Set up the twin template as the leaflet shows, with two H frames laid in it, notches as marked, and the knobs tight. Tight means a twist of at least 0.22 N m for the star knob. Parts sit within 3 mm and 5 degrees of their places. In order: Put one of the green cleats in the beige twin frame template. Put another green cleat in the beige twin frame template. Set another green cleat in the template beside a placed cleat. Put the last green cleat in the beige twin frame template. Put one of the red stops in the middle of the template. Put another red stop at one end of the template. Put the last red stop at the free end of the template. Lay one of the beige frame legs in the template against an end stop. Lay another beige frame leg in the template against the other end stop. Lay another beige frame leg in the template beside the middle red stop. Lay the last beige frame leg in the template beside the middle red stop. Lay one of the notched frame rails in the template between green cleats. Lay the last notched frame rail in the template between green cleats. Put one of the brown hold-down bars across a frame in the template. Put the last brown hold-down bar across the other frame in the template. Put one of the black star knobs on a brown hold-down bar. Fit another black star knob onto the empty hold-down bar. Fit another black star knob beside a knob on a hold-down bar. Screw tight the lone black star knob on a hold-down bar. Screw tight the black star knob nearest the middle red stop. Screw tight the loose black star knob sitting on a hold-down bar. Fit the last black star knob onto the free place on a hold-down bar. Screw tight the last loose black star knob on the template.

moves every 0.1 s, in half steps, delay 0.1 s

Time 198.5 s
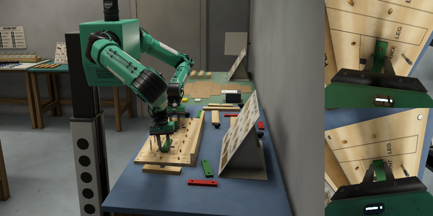C517 R496671629508600499402508517038e487575546 L510673705500600500401500517035e527598794

hold
hold
hold
R500488498 L498494500
R503476495 L498490502
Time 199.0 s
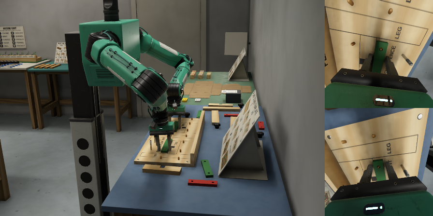C517 R496671629508600499402508517040e487575547 L510673705500600500401500517040e527598794

R518458483500498500500 L501482504
R536444467500494502506 L504474512
R559442445499490504500 L517470534
R577448429499488504500e472422470 L533474560502500500506
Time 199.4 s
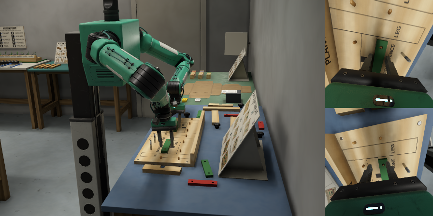C517 R500664625507600499401507515046e484568543 L511670706500600500401500517040e527596796

R586466423501488504500e472436476 L548482586
R590484421499488504500e482456484 L557490605
R589494417499488504500e489476493 L562496612
R590496419499486504500e498484498 L562498612
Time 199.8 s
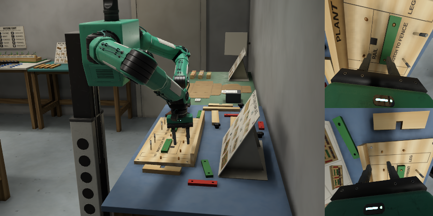C517 R518657609504600500400504506046e479555538 L520666723500600501401500517046e521586812

R586500421501488504500e506488503 L562498612500500498500
R577504429501488504500e518494510 L564500612
R557516446 L565500614
R532534469498494500500 L562500610
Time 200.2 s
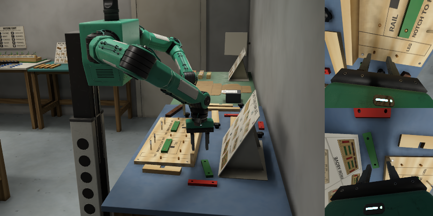C517 R536657593500600500400500498046e479552538 L534666747500600500401500517046e509574828

R514550486 L561504605
R501556496 L554512593e478476517
R498544500 L538518569
R498526500 L522516539
